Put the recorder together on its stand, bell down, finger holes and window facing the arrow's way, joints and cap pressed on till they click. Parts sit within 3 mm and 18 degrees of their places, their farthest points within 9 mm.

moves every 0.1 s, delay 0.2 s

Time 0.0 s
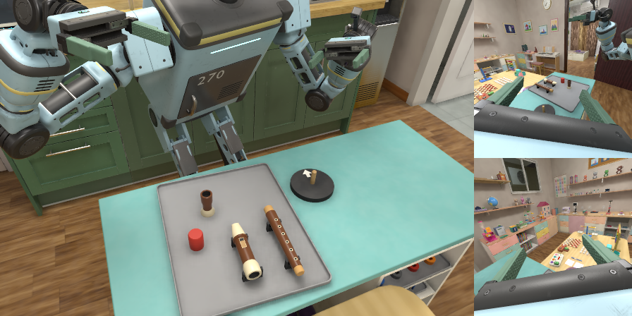C539 R464551377585506448449489415110e378614411 L561599462444507417421527555110e578664539

hold
R498505503501499502500
R496514507502498504500
R494524512504496507500
R492531517506494511500
R491535519507493514500
R490536520508493515500
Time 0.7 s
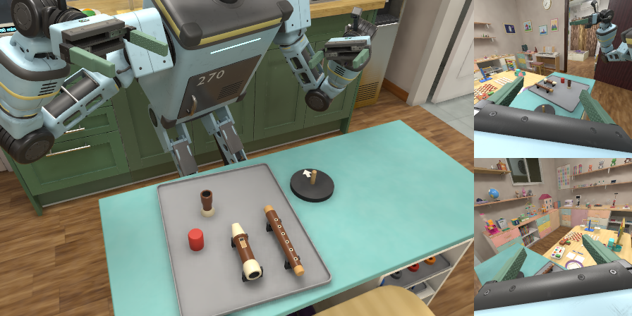C539 R463557380586513451452489413110e379618411 L561599462444506417421527555110e578664539

R490536520508493514500
R489537520508492514500
R489537520508492515500
R489536520508492515500
R489536520508492514500
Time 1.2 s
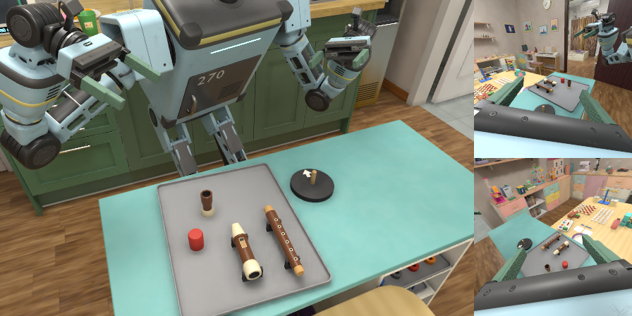C539 R457579392584544469469491405110e380625414 L561599462444507417421527555110e578664539

R488536520508492514500e492506512
R488533519507493512500e486503518
R490529517505495509500e485503521
R493521512503497505500e489504518
R496513507e493504514
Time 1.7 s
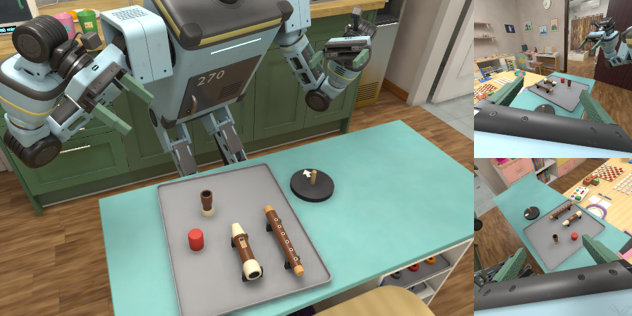C539 R450598403573567487484499401110e377629420 L561599462444507417421527555110e578665539

R498506503
hold
hold
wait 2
R500508493500500501460
R500517487500500501460
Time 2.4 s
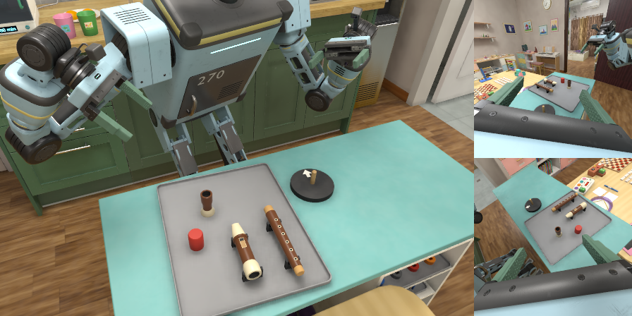C539 R449603405572569490486500401110e373631427 L561599462444507417421527555110e578664539

R501529484500500500460e497514520
R504539484500500500466e496518526
R508545486e501522524
R515544488
R524539490
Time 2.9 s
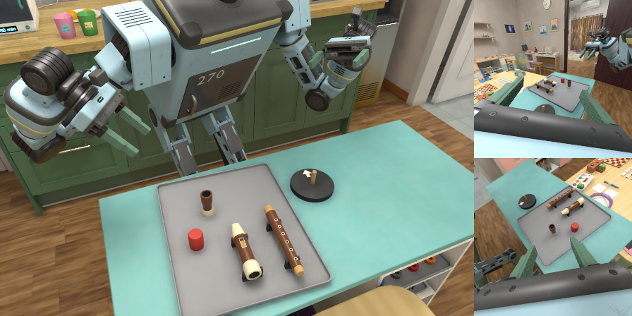C539 R449613400571570490486500401066e373637434 L561599462444507417421527555110e577664540

R531531492
R532518497499496504500
R528508503499492508500
R521504505499490510500
R517504504499488511500
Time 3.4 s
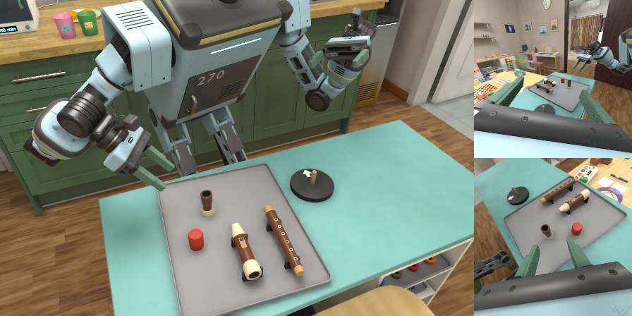C539 R461633394571570491487500401054e375641435 L560599462444507417421527555110e578664539

R515506502499487511500
R513509500499487511500
R509512500500488511500
R507513501501489510500
R506514501501493506500
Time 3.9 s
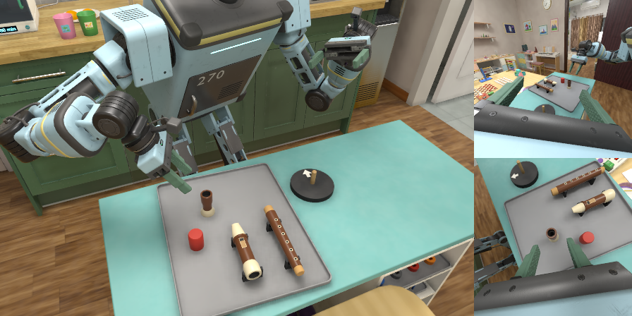C539 R472637396556583503509498400054e375620416 L561599462444507417421527555110e578664539

R506514502500497502500
R503509502
hold
R501500500500500500500
hold
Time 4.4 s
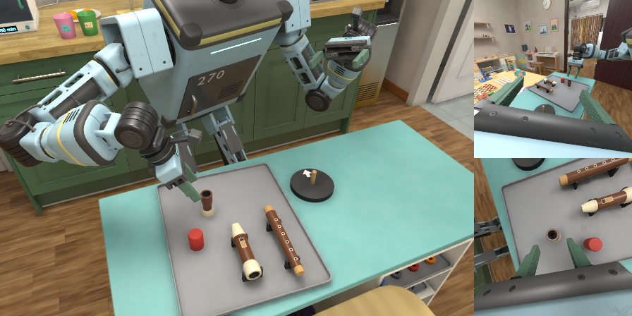C539 R476644396544589510523500403054e381619410 L561599462444507417421527555110e578665539

hold
hold
R505509501
R510519502500499499500
R513525503
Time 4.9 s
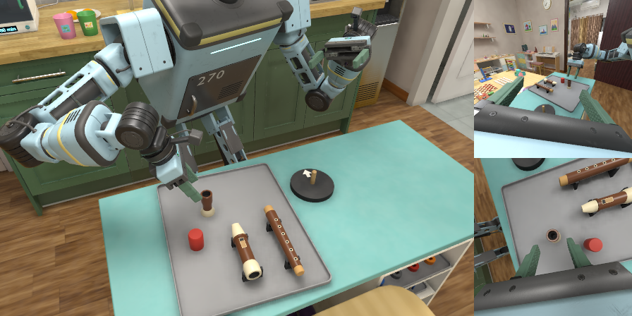C539 R477644396544589510523500403054e381619410 L561599462444507417421527555110e578664539

R513525503
R511520503
R508513502
R504506501
hold
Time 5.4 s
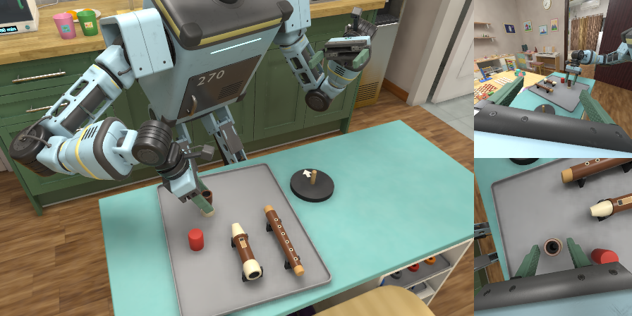C539 R483656398545589511524500403054e386628410 L561599462444507417421527555110e578665539

hold
R499500500500500500460
R500500500500500500460
R500500500500500500460
R500501500500500500468
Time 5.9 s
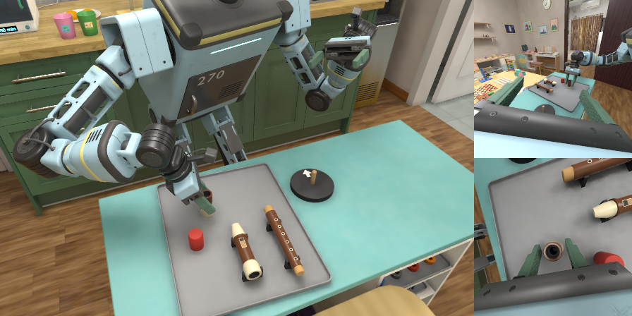C539 R484657398545589511524500403040e387629411 L561599462444507417421527555110e578664539

hold
hold
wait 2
R500492500
R501482500500501500500
R505472500500505500500
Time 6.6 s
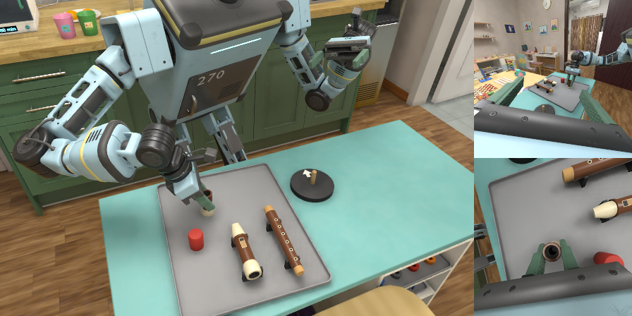C539 R484657398545589511524500403028e387629411 L561599462444507417421527555110e578665539

R510467502500510500500
R521470506500514500500
R531477509500516501500
R536485511500517501500
R538490511500517500500
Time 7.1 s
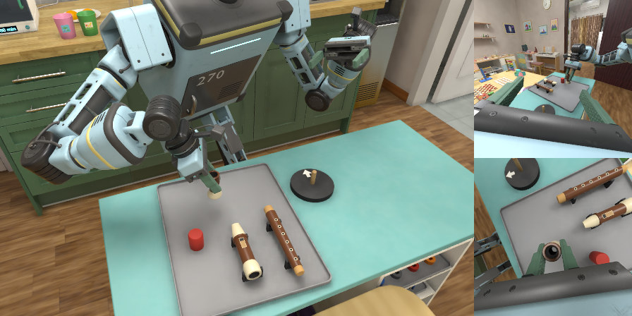C539 R490642400546589503507500400028e394628405 L560599462444507417421527555110e578664539

R539494512500517499500e552507488
R539495512500518499500e549497488
R539496513500518500500e547487486
R539496513500517500500e547482487
R539497512500517500500e547480491
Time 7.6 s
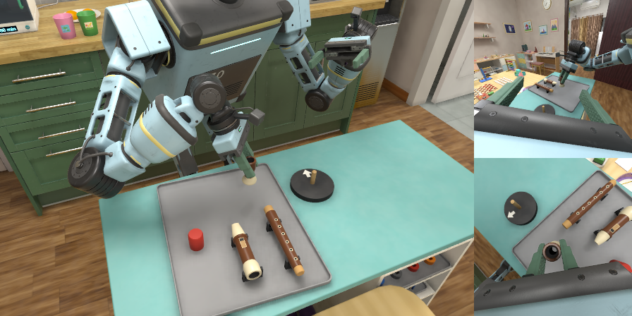C539 R511638406544589488474500403027e422632396 L560599462444507417421527555110e578664539

R538497512500518500500e547478494
R538497512500518499500e546473496
R538497513500517499500e545468498
R538498513500517500500e545465501
R538500512501516500500e544467506
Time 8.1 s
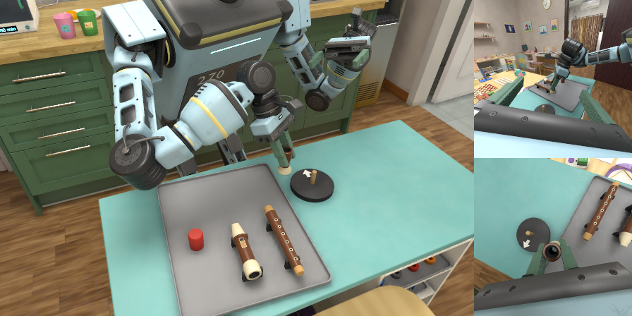C539 R533636413538589474444500417027e448620392 L561599462444507417421527555110e577664540

R534504511500513499500e538481510
R527508509500509499500e529496512
R515511505500505500500
R504510502
R500507501
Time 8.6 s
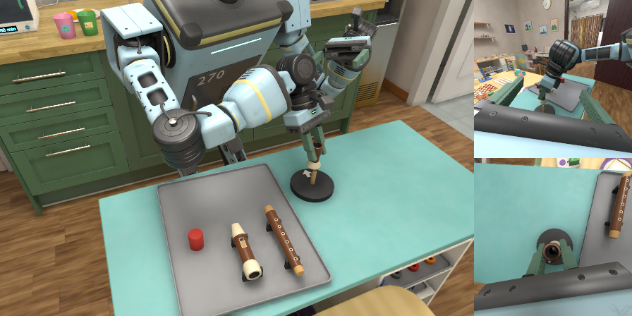C539 R551638419531589466426500433027e470608396 L561599462444506417421527555110e578665539

R499502500
hold
hold
hold
R501502500
R502504501501500499500
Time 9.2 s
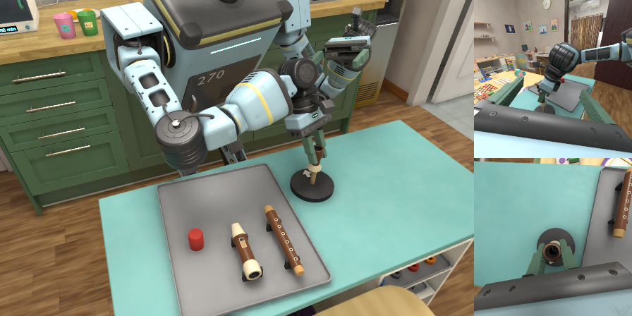C539 R551640419530589466425500434027e471609396 L561599462444507417421527555110e578664539

R502505501
R500505500
R500508500
R500510500
R500512500
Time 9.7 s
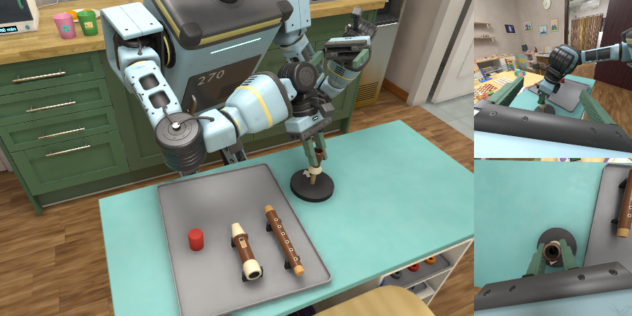C539 R551643419531589467425501434027e471611397 L561599462444507417421527555110e578664539

R500512500
R500511500
R499511501
R499512501
R500511500
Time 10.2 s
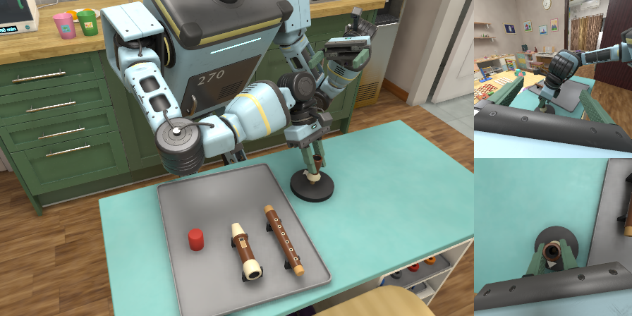C539 R552649419531589467425501434027e470614397 L561599462444507417421527555110e578664539

R500508500
R500505500
hold
R500501500500500500527
hold
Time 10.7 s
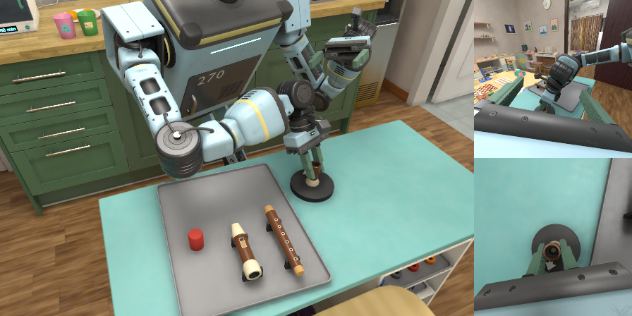C539 R552654419531589467425501434027e469616397 L561599462444507417421527555110e578664539

hold
hold
hold
hold
R497492503
R494482507
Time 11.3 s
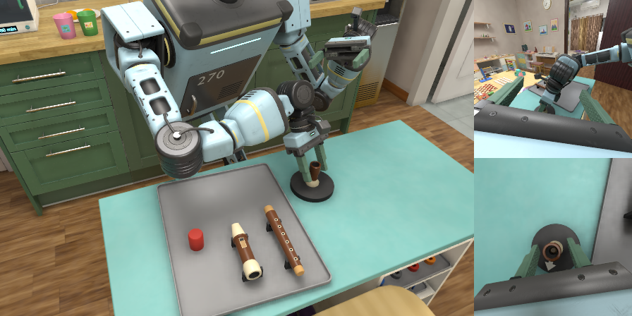C539 R552654419531589467425501434054e469617397 L561599462444507417421527555110e578664539

R490471510499502502500e506477496
R486464509498505504487e509457494
R481464496497507505500e501445492
R477469480496509507500e491443491
R478483463496511507500e484452492
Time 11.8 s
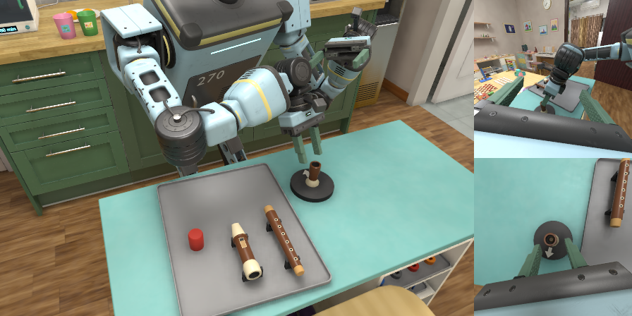C539 R546640423527589463422497437041e472606396 L561599462444506417421527555110e578665539

R481497453496511507500e482473493
R483506449495511507500e484491494
R485511450495510508500
R487513450494510507500
R487515451494510507500
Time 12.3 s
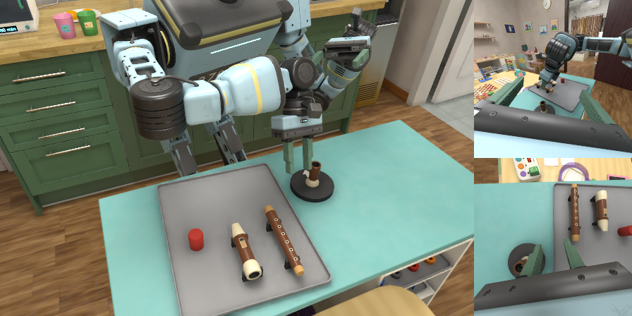C539 R535636401506588452413482455041e464587392 L561599462444506417421527555110e578665539

R487518456494509506500
R489520463495507505500
R493519475497504503500
R497515486
R499508494
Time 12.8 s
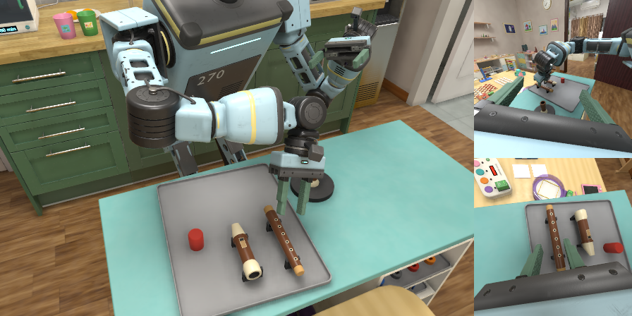C539 R529645377488583445410468472041e461590390 L561599462444507417421527555110e578664540

hold
hold
hold
hold
R498509494
R497518488499500499500
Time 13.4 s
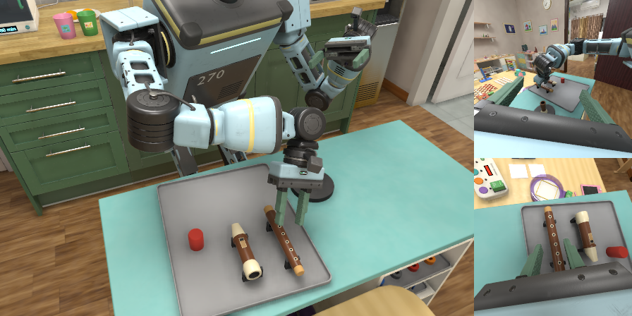C539 R529648375488582444410468472041e460592390 L561599462444507417421527555110e578664539

R496523485
R496523484
R497519488
R498512492
R499506496
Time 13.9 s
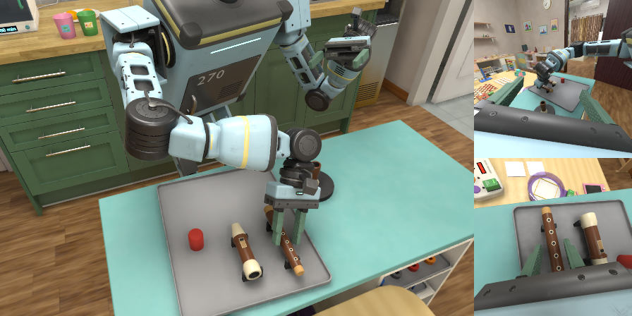C539 R527659368488582444409468473041e458597390 L561599462444507417421527555110e578664539

hold
hold
R500500500500500500460
hold
hold
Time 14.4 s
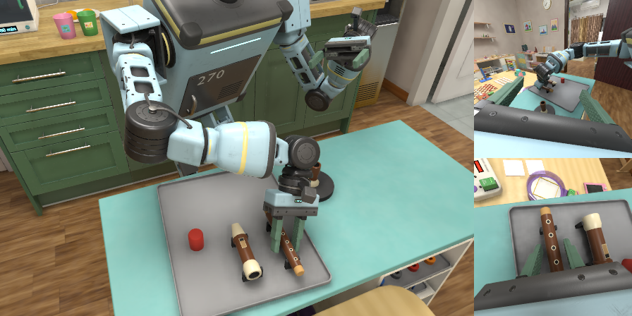C539 R527661366488582444409468472040e458599389 L561599462444507417421527555110e578664539

hold
hold
hold
R500490500
R500479500500499501500
R500474499499495505500
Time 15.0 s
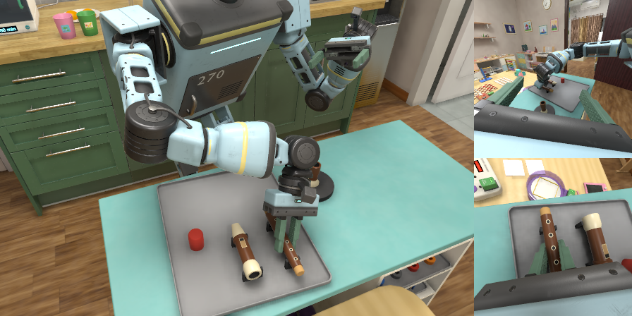C539 R526661366488582444409468472022e458599389 L561599462444507417421527555110e578664540

R499474499498490510500e505479501
R499477499498488513500e506479502
R499479499497487513500e505484502
R499481499497487513500
R499481499497487513500
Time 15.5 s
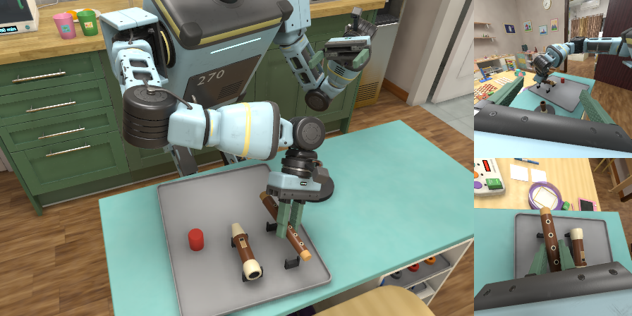C539 R526648366486579440418456462022e459590390 L561599462444506417421527555110e578664539

R500481500497487513500
R500481500497487513500
R500481500498487514500
R501482501498487514500
R502481502497486513500
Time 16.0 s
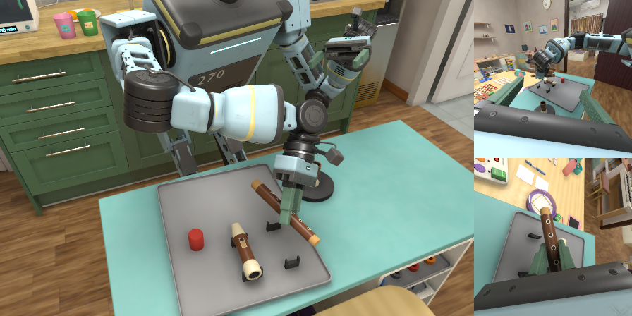C539 R526637366483570431447434447022e461582391 L561599462444506417421527555110e577664539

R502481503497486513500
R502482504497487513500
R503483506497487513500
R504483507497487513500
R504484509497487513500
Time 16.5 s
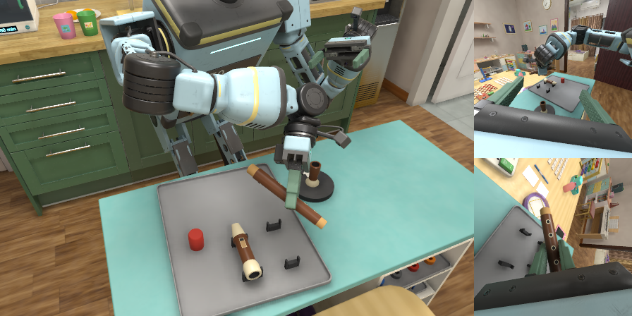C539 R527627368485562423480422441022e462575393 L561599462444506417421527555110e577664539

R505486511497487513500
R506488512497487513500
R507491513498487513500
R508492514498486513500
R508495515497486513500
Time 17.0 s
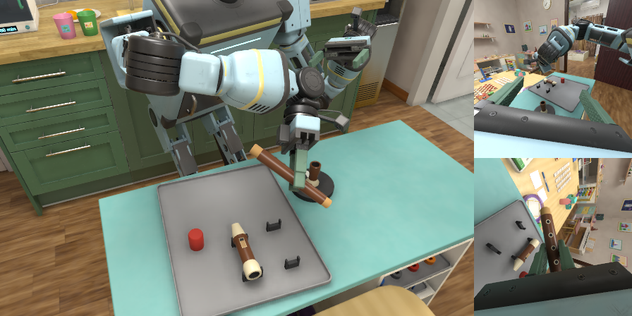C539 R529619373491554416516418445022e464568396 L561599462444506417421527555110e577664539

R508496516497487513500
R508498516497487513500
R508499516497487513500
R508500516497487513500
R509500517498487513500e508490509
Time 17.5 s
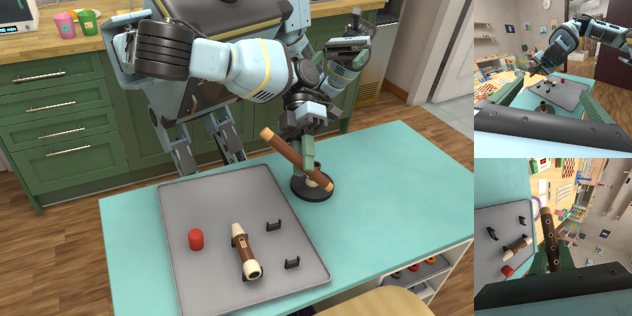C539 R533617381499549413546422457022e468563399 L561599462444506417421527555110e578664540

R509500517498486513500
R509500517497486513500
R508501516497487513500
R508501516497487513500
R509501517497486513500
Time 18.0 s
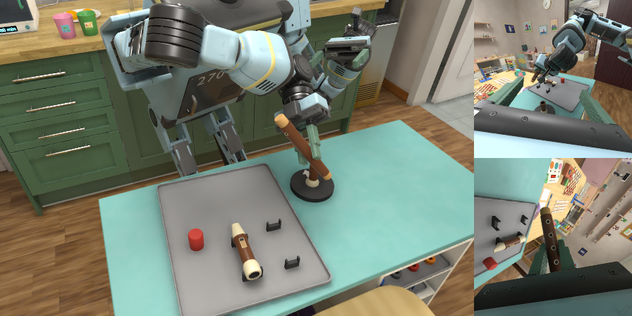C539 R539617391512544411575437479022e472558404 L561599462444507417421527555110e578664539

R509501518497486513500
R509500517498487513500
R508501517498487513500
R508501517497487513500
R509501518497486513500
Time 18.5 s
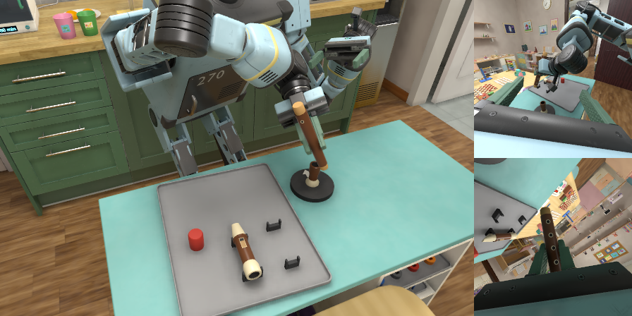C539 R543617400523544413591458503022e476555408 L561599462444506417421527555110e578664539

R509501518497486513500
R508502518498487513500
R508503518498487513500
R508504518497487512500e505500504
R508509518497488511500e508509500
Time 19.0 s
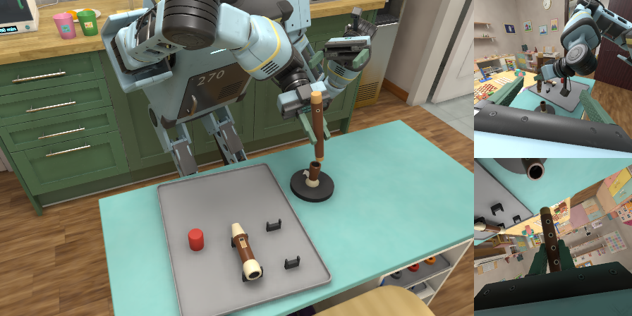C539 R548618410534547418594483529022e479551413 L561599462444507417421527555110e578664539

R508513518498490509500e510511500
R505514511499494505500
R502513504500498502500
R500508501
R500503500500500500500
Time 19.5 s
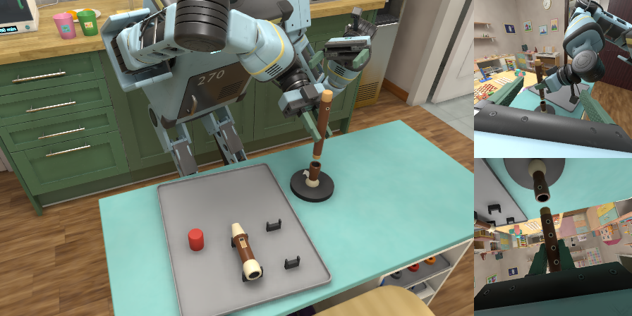C539 R551624418540549423589499545022e484554414 L561599462444507417421527555110e578664539

hold
hold
hold
R500502499
R501505499
R501506499
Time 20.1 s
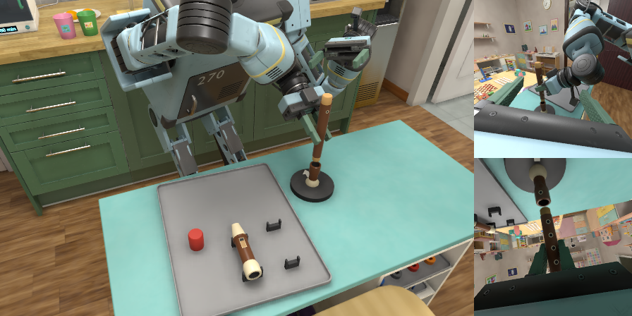C539 R551625418540550423589499545022e485556414 L561599462444507417421527555110e578664539

R501506499500499500500
R500507500
R500507500
R500507500
R500507500
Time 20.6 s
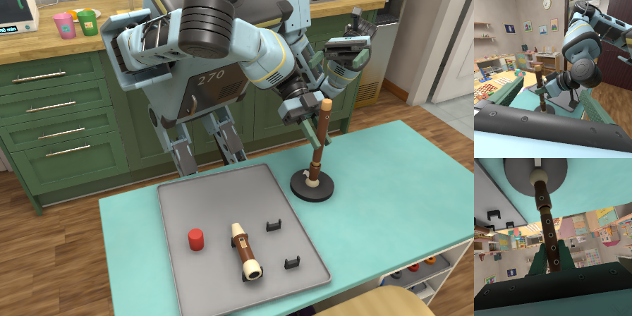C539 R552629418540550423589499546022e486558414 L561599462444507417421527555110e578664539

R499509500
R499510500500500501500
R499511501501500502500
R499513500
R499513500502500503500
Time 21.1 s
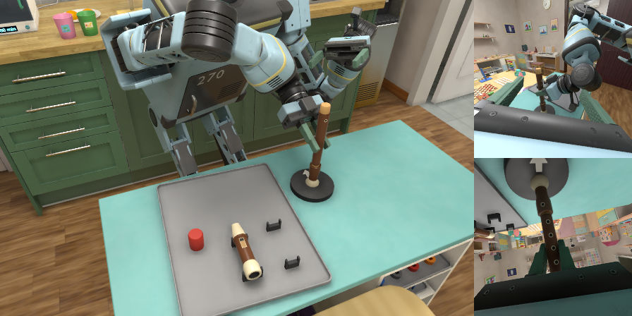C539 R552632418541549423589499546022e487560414 L560599462444506417421527555110e578664539

R498514501
hold
R499511500
R499506499
R500501499501500501500
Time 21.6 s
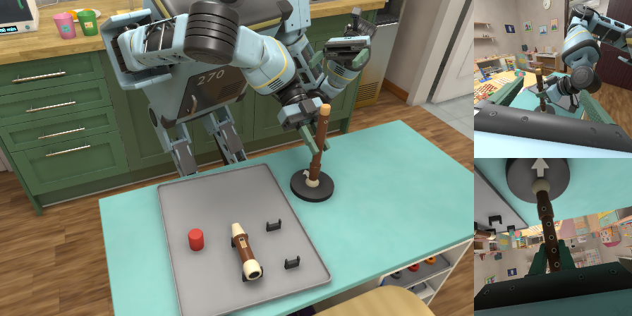C539 R552633418540549423589500546022e488561414 L560599462444506417421527555110e577664540

R500496499500500500500
R500492499500500499500
R500492499
hold
hold
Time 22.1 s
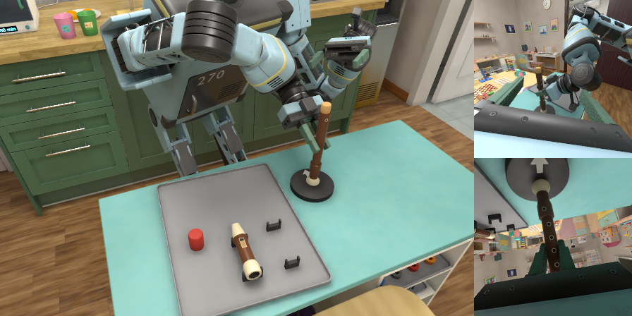C539 R552631418540550423589499546022e487560414 L561599462444506417421527555110e578664539

hold
R500504500
R500508500
R501507500
R501503500500500500529
hold
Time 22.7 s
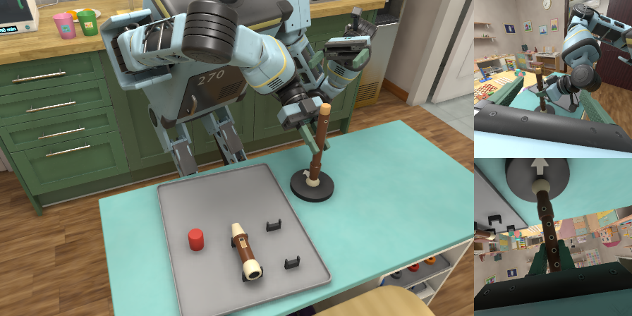C539 R552633418540550423589499546022e487560414 L561599462444507417421527555110e578664539

hold
hold
hold
hold
R499500501
R496495507
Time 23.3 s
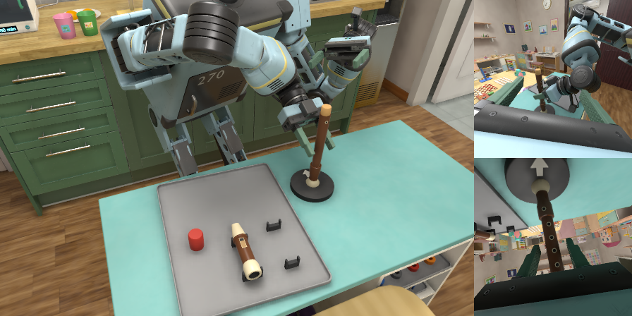C539 R552633418540550423589499546051e488561414 L561599462444507417421527555110e578664539

R491489516
R485483526501501501500
R479480529503502501503
R469484513505502502500
R460492491507502503500
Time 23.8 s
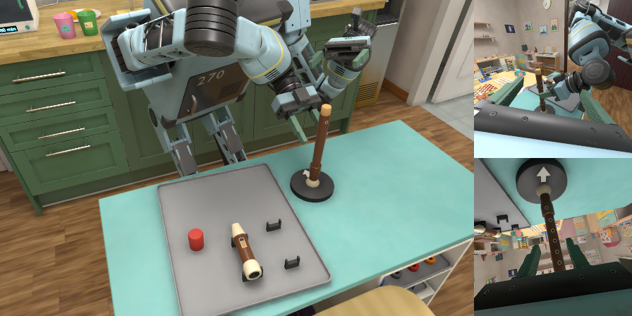C539 R548629425540550423589499546051e488558416 L561599462444507417421527555110e578664539

R461502471507503503500e458493471
R466510460507504503500e454500469
R471513456507504503500e450505469
R473514455507503503500e448508472
R474514455507503503500e446518472
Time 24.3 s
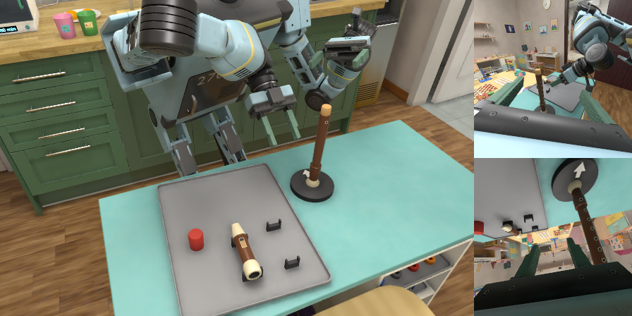C539 R528627416533562429591498540054e470553405 L561599462444506417421527555110e577664539

R474514454507503503500e444525474
R474516454507503503500
R475515455507503503500
R476516455507503503500e454526491
R477518455506504503500
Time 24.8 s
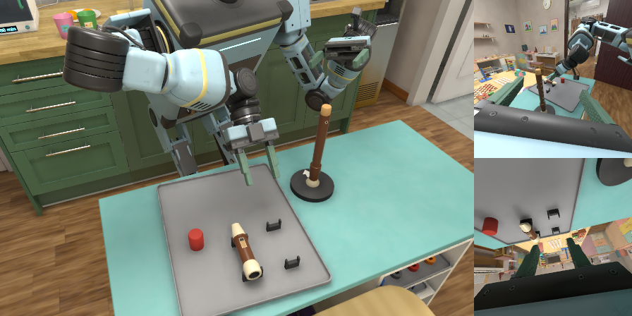C539 R513635390525573436594498535054e441563392 L560599462444507417421527555110e578664539

R481521458505503503500
R487522464505502502500
R494520474
R500516485
R502508494
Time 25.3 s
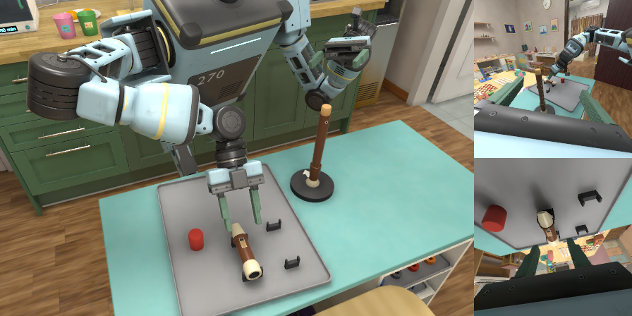C539 R504646368518580444595499530054e422574389 L561599462444507417421527555110e578664539

hold
hold
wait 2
R502509494500501501500
R504519488
R504524485
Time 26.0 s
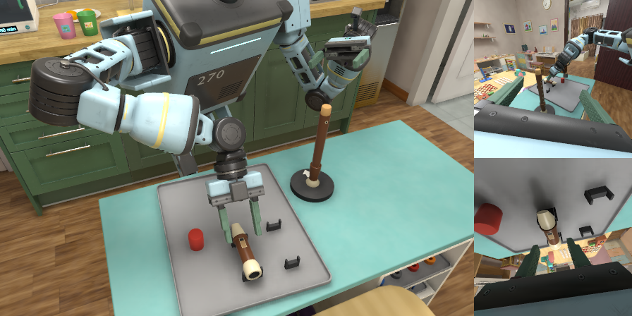C539 R504649366519580443595499530054e423576388 L561599462444507417421527555110e578664539

R504523485
R503518488
R503512492
R501506496
hold
